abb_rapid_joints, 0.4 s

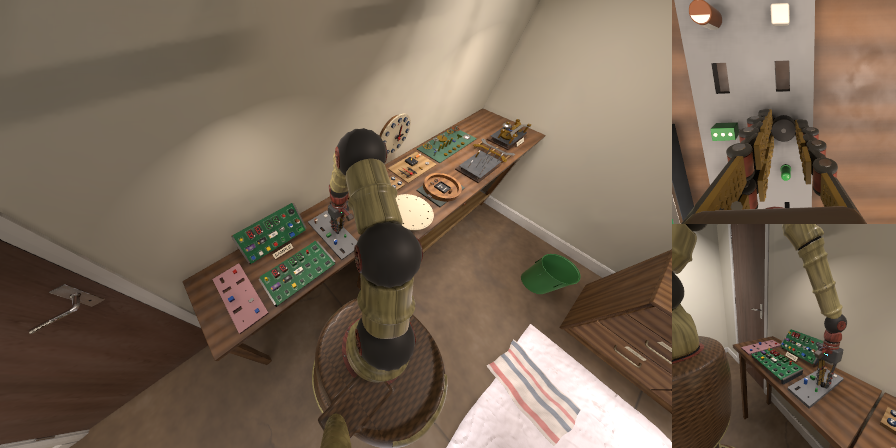R joints 30 27 41 82 0 30 -29, 529 -286 37, 0 0 -100, -1 -100 0, 23. Torso joints 276. Base. Camera 35 141 959, 45 -38 -81, -64 -77 0
MoveAbsJ [29.9,26.8,40.8,82.0,-0.1,29.7,-29.3], vmax, fine, tool0;
g_MoveTo 23.1;
Set_torso [276.3];
Set_base [0.0,0.0,0.0];

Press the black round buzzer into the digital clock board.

MoveAbsJ [29.4,24.0,40.3,83.9,-0.1,31.2,-28.8], vmax, fine, tool0;
g_MoveTo 13.8;
Set_base [0.0,-0.2,0.0];
